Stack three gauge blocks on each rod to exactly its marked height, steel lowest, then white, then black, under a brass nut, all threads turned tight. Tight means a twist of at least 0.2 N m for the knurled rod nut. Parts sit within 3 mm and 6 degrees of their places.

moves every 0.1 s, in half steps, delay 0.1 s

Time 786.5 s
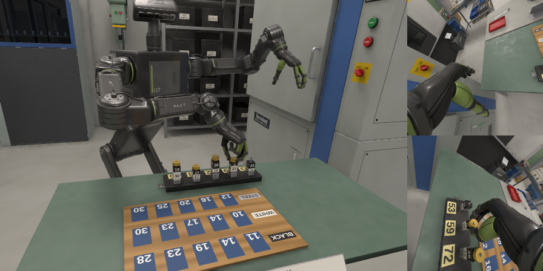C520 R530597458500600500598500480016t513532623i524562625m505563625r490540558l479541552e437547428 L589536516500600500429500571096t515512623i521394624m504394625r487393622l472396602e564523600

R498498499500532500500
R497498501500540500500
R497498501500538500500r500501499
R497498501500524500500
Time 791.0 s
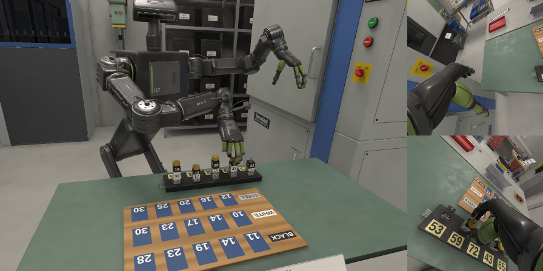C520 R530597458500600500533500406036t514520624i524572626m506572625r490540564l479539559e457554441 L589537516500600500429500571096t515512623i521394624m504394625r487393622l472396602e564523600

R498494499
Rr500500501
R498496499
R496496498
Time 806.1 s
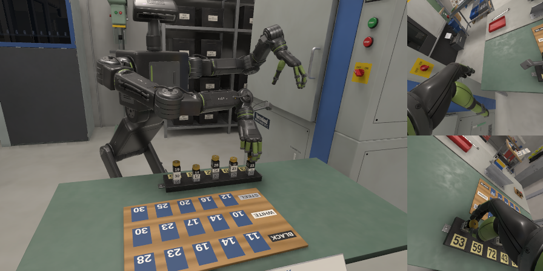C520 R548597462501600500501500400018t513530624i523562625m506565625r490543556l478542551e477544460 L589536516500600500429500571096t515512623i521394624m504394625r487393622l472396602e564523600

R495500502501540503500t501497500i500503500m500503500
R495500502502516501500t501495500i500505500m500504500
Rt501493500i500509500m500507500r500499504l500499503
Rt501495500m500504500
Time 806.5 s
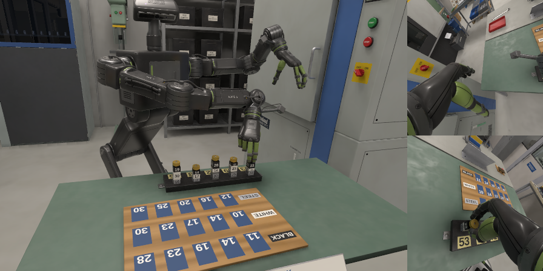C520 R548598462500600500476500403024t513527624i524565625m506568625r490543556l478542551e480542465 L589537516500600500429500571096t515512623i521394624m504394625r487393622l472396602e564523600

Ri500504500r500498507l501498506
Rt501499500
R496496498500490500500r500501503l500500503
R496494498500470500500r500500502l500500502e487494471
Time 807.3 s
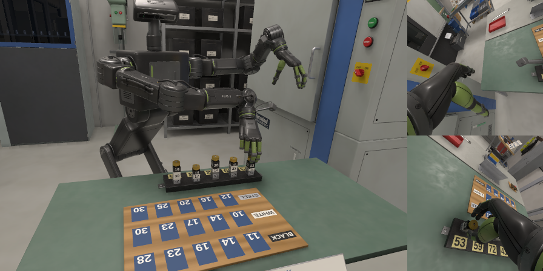C520 R548597462500600499527499404035t515522624i524572625m506572625r490541566l478539559e471540450 L589536516500600500429500571096t515512623i521394624m504394625r487393622l472396602e564523600

R496498500500390500500
R498498499502390501500
R498498499502394501500e443490452
R498496499501408498500e460480467
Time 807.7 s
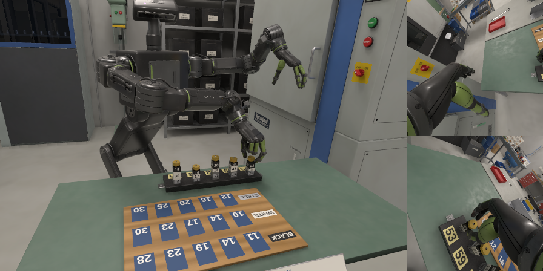C520 R547598462499600500589501455035t515522624i524572625m506572625r490540566l479539560e457537436 L589536516500600500429500571096t515512623i521394624m504394625r487393622l472396602e564523600

R498496499501420498500
R498496499503426499500t500504500i500496500m500495500e489484490
R498498499502430501500
R499496497500432500500t500504500i500496500m500495500
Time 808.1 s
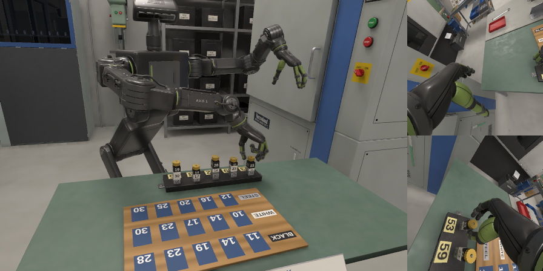C520 R547598462499600500600501507033t515522624i524571625m506571625r490540566l479539560e453534433 L589536516500600500429500571096t515512623i521394624m504394625r487393622l472396602e564523600

R498498499501432498500t500504500i500496500m500495500
R497500501501428498500i500496500m500496500
R497498501500424500500t500503500i500496500
R497498501500424500500t500499500i500501500e549536546
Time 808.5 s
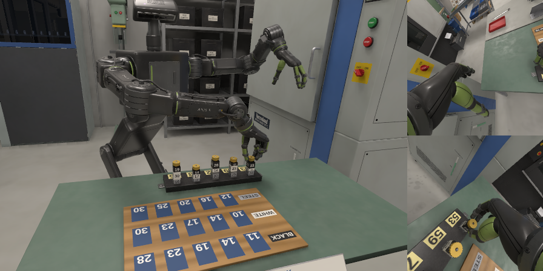C520 R547598461500600500584501555022t515527624i524565625m506564625r490540566l479539560e455540435 L589536516500600500429500571096t515512623i521394624m504394625r487393622l472396602e564523600

R497498501501432498500t501507498i499497499m500497498r500500499l500500499
R495500502501454498500t501515496i499493498m500493497r500500497l500500497
R497496501498498499500t502519494i499491497m500492496
R497496501497540501500t501514496i499494498m500494498r500500497
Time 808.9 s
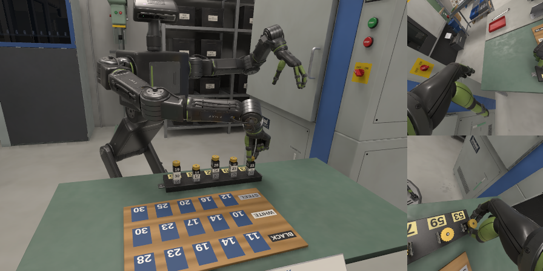C520 R548598461500600500550500587019t516529624i523564625m506563624r490540565l479539559e464544444 L589537516500600500429500571096t515512623i521394624m504394625r487393622l472396602e564523600

R496496500500566500500t500512497i499495499r500500497l501501498
R498496499500576500500t501512497l501501498
R498496499498578499500r500500497l501501498e462474468
R498496499499574497500t502511497r500501497l500500498e478458476
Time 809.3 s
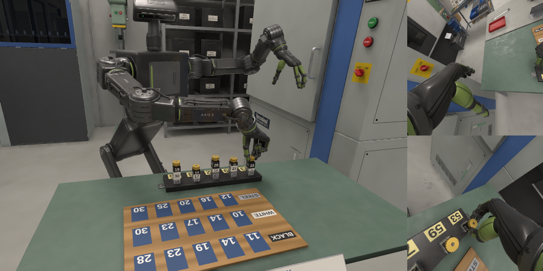C520 R547598462499600500581501559018t514530624i523564625m506563625r490540561l479540556e456544437 L589536516500600500429500571096t515512623i521394624m504394625r487393622l472396602e564523600

R500498500501572498500l500500498
R499498502502572501500r500501497l500500498
R499496502500574500500t501510498i500497499m500496499l500501498
R500496500501576498500t501511497i500496499r500501498l500501498
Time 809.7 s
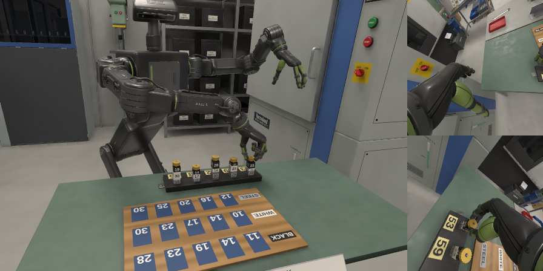C520 R547598462499600500600501509018t515529624i523563625m506562624r490541558l479540553e453537433 L589536516500600500429500571096t515512623i521394624m504394625r487393622l472396602e564523600

R500496500501582498500t501512497
R500496500500596500500r500501499l500501499e550504538
R500496500500608500500t502512497i499497499r500501499
R500496500500612500500t503511497r500502499e574510567
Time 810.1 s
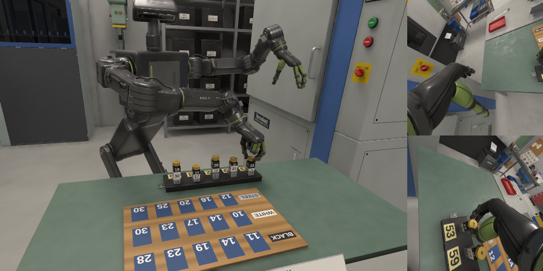C520 R547597462500600500581501441019t513528624i524562625m507562625r490542556l478542551e462537441 L589536516500600500429500571096t515512623i521394624m504394625r487393622l472396602e564523600

R500496500500614500500t504510497i499498499
R500496500500614500500t504510498i499499500m499497499
R499496502500604500500t503506499m500498499e563508589
R496498503499582502500t501502500i501500500m500499500r500499500
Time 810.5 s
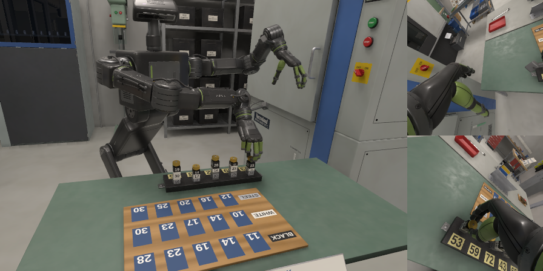C520 R548597462501600500520500402019t513528624i523562625m506562625r490543556l478542551e473540453 L589536516500600500429500571096t515512623i521394624m504394625r487393622l472396602e564523600

R496498503501546503500t500498500i501502500m501501500
R495498502501498503500t500496500i500504500m500503500
R496498500502452501500t500493500i500508500m500508499r500499502l500499501
R496498498500418500500t501495500m500508499r500497503
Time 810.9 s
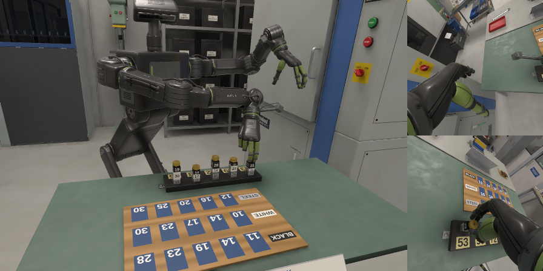C520 R548597462500600499487499401023t513526624i524564625m507565626r490542556l478542551e479541462 L590537516500600500429500571096t515512623i521394624m504394625r487393622l472396602e564523600

R496498498500398500500i500505500r500499506l500499504e443486421
R496498500500390500500t502500500m500502500r500499504l501498506
R497498501500390500500r500500503e432484429
R497500501500390500500r500500502l500500503
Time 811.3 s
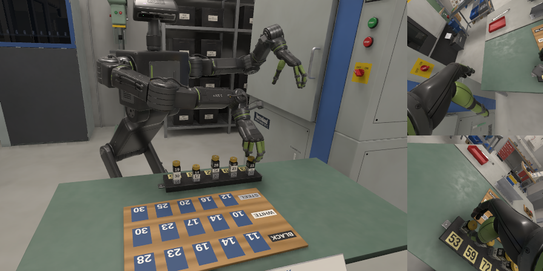C520 R548597462500600500555500416035t514522624i524571625m507573625r490541561l478540555e467538445 L589536516500600500429500571096t515512623i521394624m504394625r487393622l472396602e564523600

R497498501500394500500m500499500r500500502l500500502e443488452
R497498501502408501500r500500502e459484469
R498496499502418501500r500500502l501499502e476484481
R499498497503424499500t500505500i500496500m500491500r500500503e489484490
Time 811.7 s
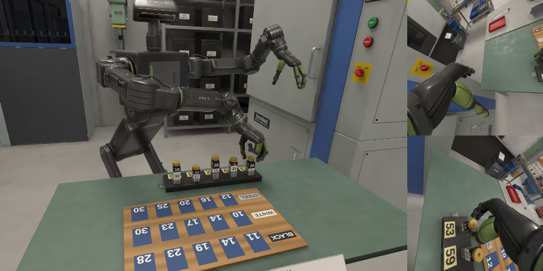C520 R547598462499600499598501479035t515522624i524571625m507572625r491540563l478540558e455535435 L589536516500600500429500571096t515512623i521394624m504394625r487393622l472396602e564523600

R498500499503430499500m500496500
R499494497501434498500m500496500
R498498499500432500500t500504500i500496500m500496500
R498496499500428500500t500504500
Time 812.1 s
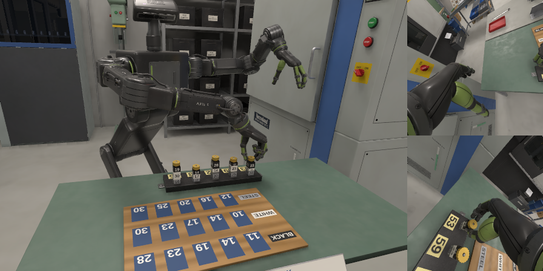C520 R547598462499600500595501531026t515526624i523568625m507567625r491540566l479539560e453535434 L589536516500600500429500571096t515512623i521394624m504394625r487393622l472396602e564523600

R497498501500424500500t500504500i500496500e536548535
R497500501501424498500t500502499i500501500m499500500
R496500503501432498500t500509497i499497499m499497498r499500498l500500498
R496498503500454500500t501515495i499494498m500494497r500500497
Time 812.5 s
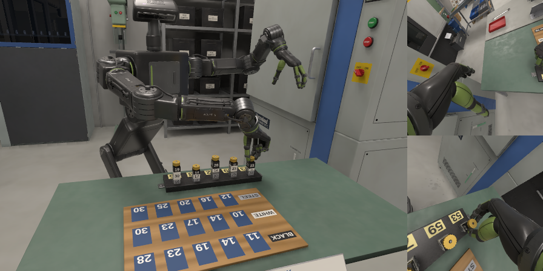C520 R548598461500600500560500580021t515528624i524566625m506563625r491540566l479539560e463544443 L589536516500600500429500571096t515512623i521394624m504394625r487393622l472396602e564523600

R496498503498500499500t501516495i499492498m500493497l501500497
R497496501498540499500t501517495r500500497
R496496500498566499500r500500497l501501497
R497496501498576499500t502511497i499496499m500497499
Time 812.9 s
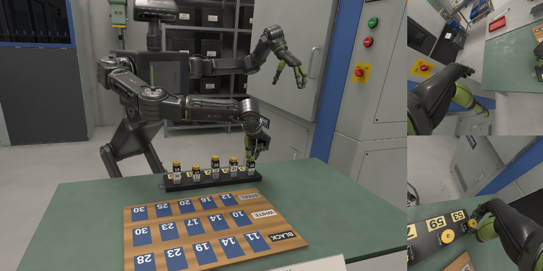C520 R548598461499600500561501579018t515530624i523564625m506562624r490540563l479539557e461544441 L589537516500600500429500571096t515512623i521394624m504394625r487393622l472396602e564523600

R497496501500578500500r500500497l500500498e462472468
R499496502501576498500r500500497l500500498
R499498502501572498500t503512496m500495498l500500498e487502491
R499498502501574498500t503512497m500496499r500501497l500501498e494538504
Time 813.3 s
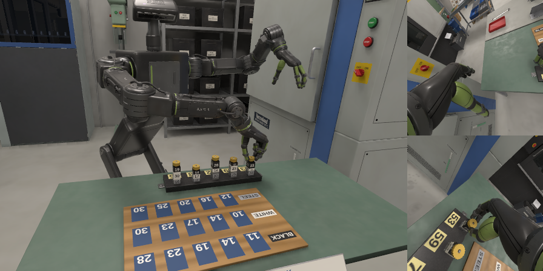C520 R547598461499600499594501534019t514530624i523564625m506562624r491540560l479540554e453539434 L589536516500600500429500571096t515512623i521394624m504394625r487393622l472396602e564523600

R500496500500582500500t503514496i500495498m500495498l500501498
R500496500500590500500t503516495i499494498m500494498
R502496501501598498500t504517495i499493498r499501499l500501499
R502496501501606498500i499494498
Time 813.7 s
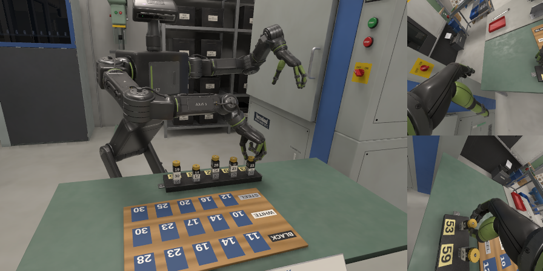C520 R547598462499600500597501476018t514529624i524564624m506562624r491541557l479541552e454544436 L589536516500600500429500571096t515512623i521394624m504394625r487393622l472396602e564523600

R502496501500612500500r499502499
R502496501500614500500i499495499m500496498
R502496501500612500500t505517495i499496499e578486581
R502496501499612502500t505514496i499497499m500497498e578462587
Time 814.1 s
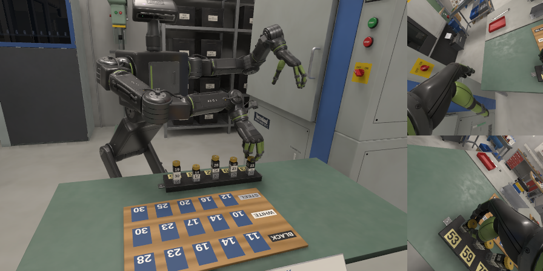C520 R547598462500600501550500413018t512529624i523563624m506561624r490542556l478541551e466548447 L589536516500600500429500571096t515512623i521394624m504394625r487393622l472396602e564523600

R500496500499594502500t503506499i500498500m500498500
R499496502499568502500t501499500i500501500m500499500e543480566
R500496500500522500500t501497500i500502500m500501500
R498496499500474500500t501495500i500504499m500503499
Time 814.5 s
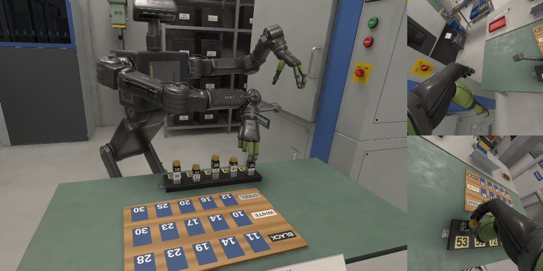C520 R548598462500600500484500401020t511529624i523564625m506564625r490543556l478541551e479543463 L589537516500600500429500571096t515512623i521394624m504394625r487393622l472396602e564523600

R496498500502432501500t502493500i500507500m500507499r500498504l500500502
R496498500499406502500m500508500r500499504l500499503
R495498497499394502500t502497501i501504501m500505501r500497504l501498506
R496498500500390500500r500499505l501498505e430484421
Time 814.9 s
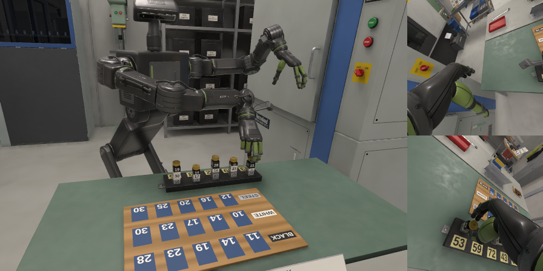C520 R548598462500600499527499404033t513522624i523570624m506570624r490541559l478541553e472541452 L589536516500600500429500571096t515512623i521394624m504394625r487393622l472396602e564523600

R496498500500388500500l500500503
R497498501502390501500t501501500r500501503l500500502
R498498499502400501500r500500502l500500502e450488460
R498498499500412500500i500501500r500500502
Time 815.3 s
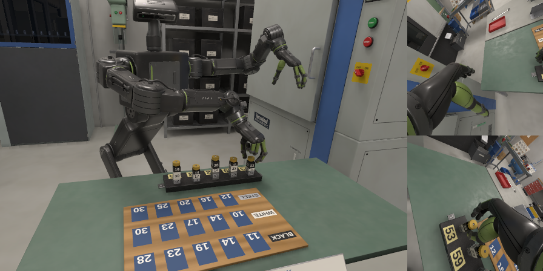C520 R548598462499600499589500455035t514521625i524571625m506572625r490540563l478540558e458539437 L589536516500600500429500571096t515512623i521394624m504394625r487393622l472396602e564523600

R498496499502420501500t500506500i500496500m500495500r500500502
R498496499503426499500e494494495
R498498499503430499500m500495500
R498498499500432500500t500505500i500496500m500495500
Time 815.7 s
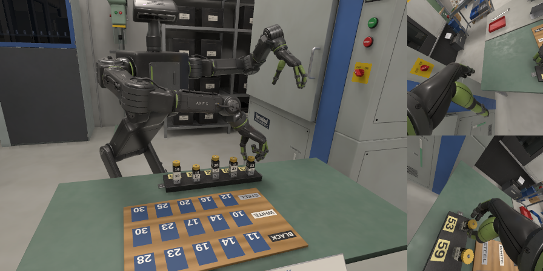C520 R547598462499600500599501515028t515526625i524569625m506568625r490540566l478539559e453537433 L589536516500600500429500571096t515512623i521394624m504394625r487393622l472396602e564523600

R497498501500428500500t500500499i500496500m500496500
R497496501501424498500t500499500i500496500m500497500
R497498501501424498500t500505499i499500500m500500499
R497500501500430500500t501513497i499497499m500497498r500500498l501500498
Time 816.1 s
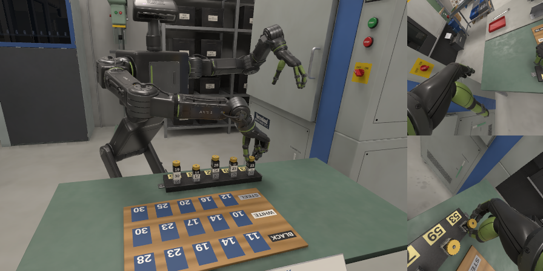C520 R548598461499600500578501563022t515527624i524565625m506564625r490540566l478539559e457542437 L589536516500600500429500571096t515512623i521394624m504394625r487393622l472396602e564523600

R497498501500440500500t502520494i499494498m500494497r500500497
R496498503501464498500t501519494i499492497m500493497l501500497
R496498503499486497500i499491497m500493497r500500497
Rm500493498r500500497l501500498
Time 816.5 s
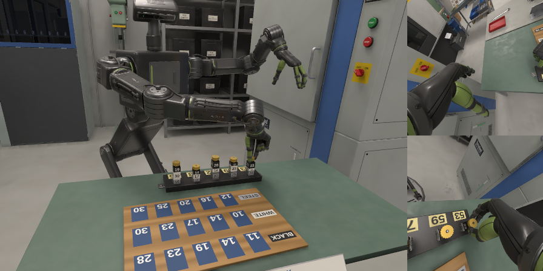C520 R548598461500600501545499589018t516530624i524564625m506562624r490540563l479539557e466543446 L589537516500600500429500571096t515512623i521394624m504394625r487393622l472396602e564523600

Rl500500498
R496496503499502502500r500500497l500500498
R497496501499522502500l500500498
R497496501500544500500t501517495i499493498r500501497l500501498
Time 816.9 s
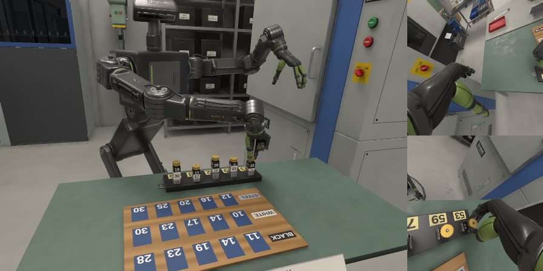C520 R548598461500600500545500589018t515530624i524564625m506562624r490540560l479540555e466543446 L589536516500600500429500571096t515512623i521394624m504394625r487393622l472396602e564523600

R495496502498562499500t501514496i499495499m499496498l500501498
R495496502498572499500t501510498i499497500m500497499r500501498l500501498e448486457
R497496501501576498500i499496499r500501498
R497496501501574498500t503511497m500495498l500501499
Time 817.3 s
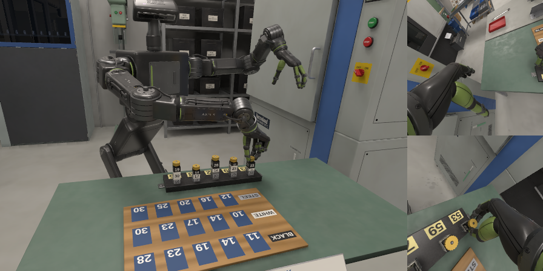C520 R547598461499600499578501563018t514530624i524564625m506563624r490541558l478541552e456543437 L589536516500600500429500571096t515512623i521394624m504394625r487393622l472396602e564523600

R496496503501572498500t503509498i499496499m500496499r500501499l500501499e482492487
R499498502502574501500i499497499r499502499e491522500
R499498502502580501500m500496498e504536511
R499496502500586500500t503510497m499495498
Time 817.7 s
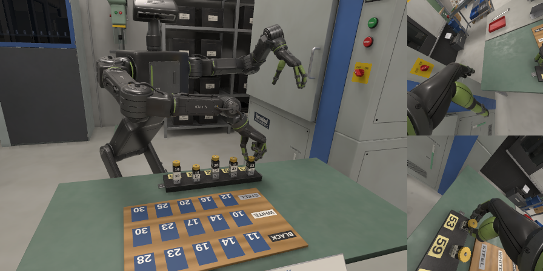C520 R547598462500600500599500514019t514530624i524564625m506563625r490542556l478542551e452542434 L589536516500600500429500571096t515512623i521394624m504394625r487393622l472396602e564523600

R499496502501594498500
R499496502501604498500
R500496500500610500500t503512497i500496499e567510555
R500496500499612502500t503513497i500495499m500495498
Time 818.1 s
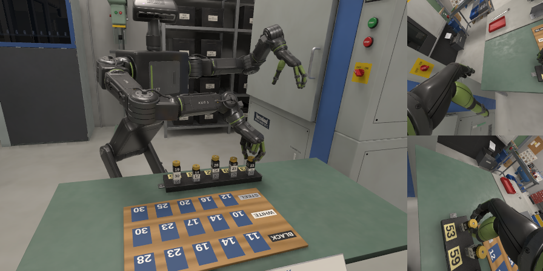C520 R547598462500600501585500448019t514530624i523564625m505563624r489543556l478542551e457546439 L589536516500600500429500571096t515512623i521394624m504394625r487393622l472396602e564523600

R499496502499614502500t503514496e579492579
R499496502499612502500t504514496e579472585
R499496502499602502500t502507498i499498499m500497499e567474586
R497496501500580500500t501500500i499500500m500499500
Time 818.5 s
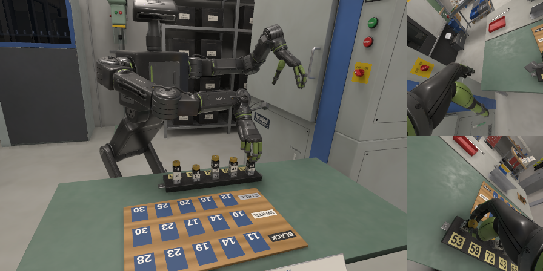C520 R547598462500600500519500402018t513530624i524563625m505563624r489543556l478542551e473545454 L589536516500600500429500571096t515512623i521394624m504394625r487393622l472396602e564523600

R497496501500542500500t501497500i500502500m500501500e529484541
R496496500501494503500t501496500i500504500m500503499
R496496500501450503500t501492500i500508500m500506499r500499502l500499501
R496498498500414500500t501494500i500506500m501507500r500498504l500498504
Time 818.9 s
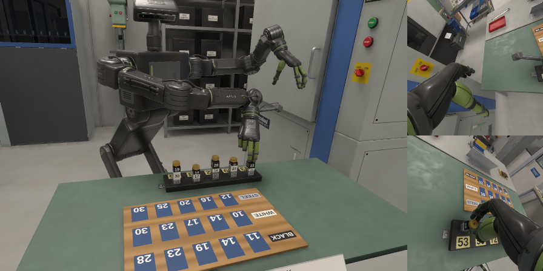C520 R548597462500600499488499401023t514527624i524565625m505566625r489543556l478542551e479542461 L589537516500600500429500571096t515512623i521394624m504394625r487393622l472396602e564523600

R496498498500396500500r501497505l501497504
R496498500499390502500m501502501r500499506l501499505e432482420
R496498500499390502500r500500504
R496498500502390501500r500500504l501500503
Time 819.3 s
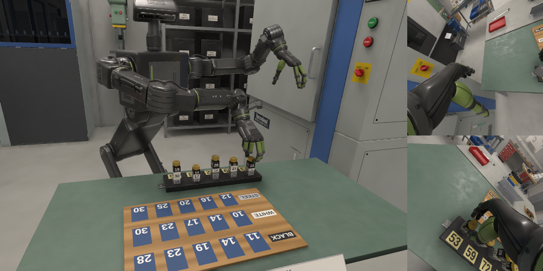C520 R548597462500600499557500418035t515522624i524571625m506572625r490540561l478539555e467540445 L589536516500600500429500571096t515512623i521394624m504394625r487393622l472396602e564523600

R496498500502396501500r500500502l500500502e442492454
R498498499501408498500r500500502l500500502
R498498499501416498500t500501500m500499500r500500502l500500502
R497500501502422501500t500505500i500497500m500495500e491486491
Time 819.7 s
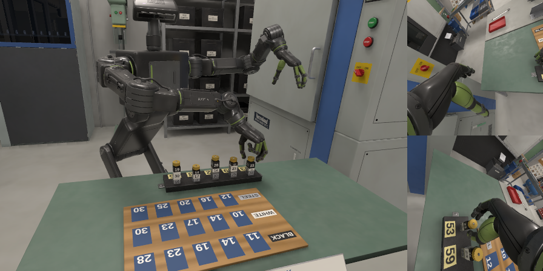C520 R547598462500600499599500488035t515521624i524571625m507572625r490541565l478539559e453537434 L589536516500600500429500571096t515512623i521394624m504394625r487393622l472396602e564523600

R498498499502428501500m500495500
R499496497500432500500i500497500m500495500
R498496499501430498500t500504500i500497500m500495500
R497498501501426498500i500497500
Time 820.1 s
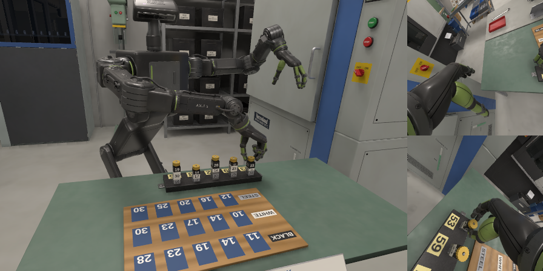C520 R547598462499600499594501535027t515526624i524568625m506567625r490540566l478539560e453537434 L589537516500600500429500571096t515512623i521394624m504394625r487393622l472396602e564523600

R496500500500422500500t500503500i500497500
R497498501500426500500t500499500i500497500
R496498503500436500500t500503499i500501500m500497499
Rt501511497i499497499m500494497r500500498l501500498
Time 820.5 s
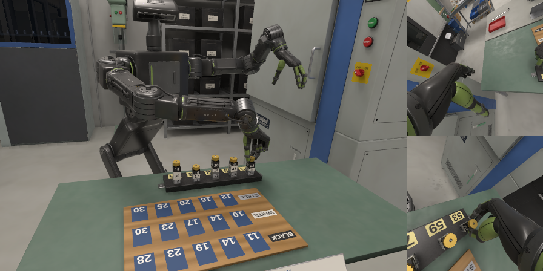C520 R547598462500600500562500579022t515528624i524565625m506564626r490540566l478539560e461543440 L589536516500600500429500571096t515512623i521394624m504394625r487393622l472396602e564523600

R496498500500512500500t502518495i499494498m499492496r500500497
R496498498500550500500t501511497i500497499m500496498l501500497
R496496498498568499500t501508498i500499500r500500497l501500497
R497496501498574499500t501509498i500498500m500494499r500500497e458478464
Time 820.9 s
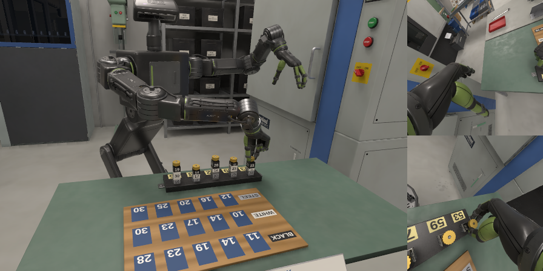C520 R547598462499600500564501577018t515530624i523564624m506563625r490540564l479539558e460544440 L589536516500600500429500571096t515512623i521394624m504394625r487393622l472396602e564523600

R499498502500576500500t501511497i499496499m499492497r500500497l500500498
R497498501501574498500t501513497i499495499m499491497r500500497l500500498e482478482
R497498501501572498500t501512497i499496499m500493497l500500498e484508492
R497498501500578500500t502514496i499496499m500492497r500501497l500501498e495542506
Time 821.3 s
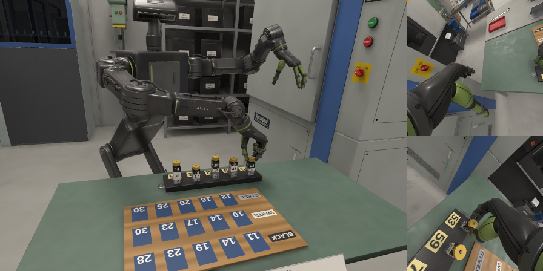C520 R547598462500600499597501526018t515530624i523564625m506563625r490540560l479539554e452540433 L589537516500600500429500571096t515512623i521394624m504394625r487393622l472396602e564523600

R498498499500588500500t502515496i499495499l500501498e509552518
R498498499501594498500t502514496r500501498
R500496500501602498500t502513496r500501498l500501498
R500498500500610500500
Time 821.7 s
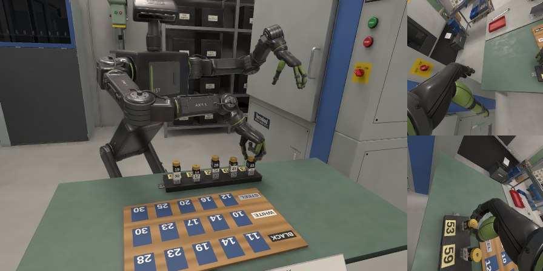C520 R547598462500600500596500471018t515530624i523564625m506563625r490541558l479540552e454547436 L589537516500600500429500571096t515512623i521394624m504394625r487393622l472396602e564523600

R500498500500612500500t501511497i500497499m500493498r499501499l500501499
R497498501499612502500m500494498r499501499e576502577
R497498501501612503500i500498499m500495498l500501500e581468580
R497498501501608503500t501508498i500499499m500496498e576450582
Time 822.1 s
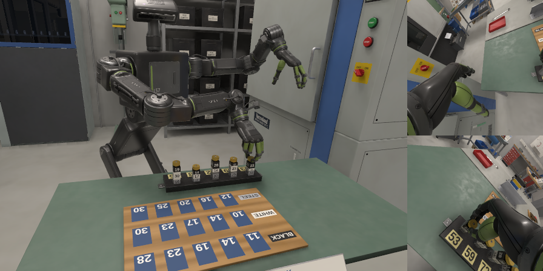C520 R547598462501600500544500410019t514529624i523563625m506563625r490542556l478541551e467550449 L589536516500600500429500571096t515512623i521394624m504394625r487393622l472396602e564523600

R497496501499588502500t501502500i500499500m500499500
R496496503499556502500t501498500i500501500m500501500r500499500l500499500
R495498502502508501500t501496500i500503501m500502500e507492508
R496498500502462501500t501494500i500506500m500505499r500499501
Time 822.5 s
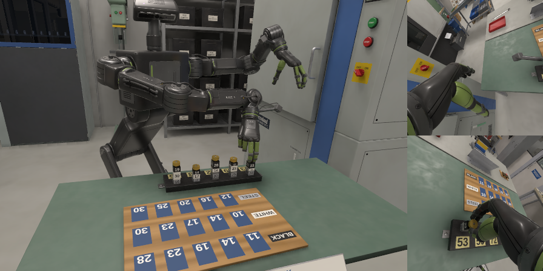C520 R548597462501600499483499401021t513529624i524564625m507565626r490542556l478542551e479544463 L589537516500600500429500571096t515512623i521394624m504394625r487393622l472396602e564523600

R496496498500422500500t501494500i500508500m500507499r500499504l500500503
R496496500500400500500i500505500l501499503
R496498500499392502500m500503500r500499506l501498506e436488422
R496500500500390500500
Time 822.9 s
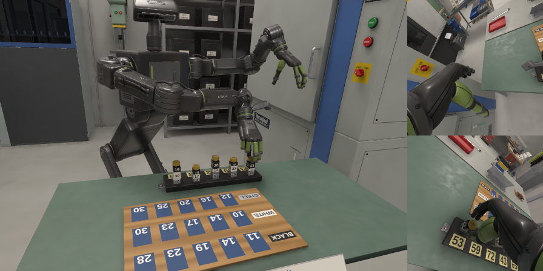C520 R547598462500600500542500409035t515522624i524572625m507572625r490541560l478540554e467541446 L589536516500600500429500571096t515512623i521394624m504394625r487393622l472396602e564523600

R497498501500388500500r500499503l500500503e433486436
R497498501500392500500r500500502l501500502
R498496499500404500500r500500502e453484464
R498498499502416501500r500500502l501500502e473476478
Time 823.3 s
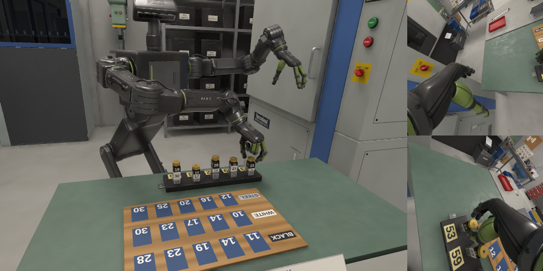C520 R547598462499600499592500460035t515522624i524571625m507572625r490540563l478539557e457539437 L589537516500600500429500571096t515512623i521394624m504394625r487393622l472396602e564523600

R498498499502422501500t500504500i500496500m500495500r500500502e484480488
R498498499503428499500l500500501
R499496497501432498500i500496500m500495500
R496498498500432500500t500503500i500496500m500495500
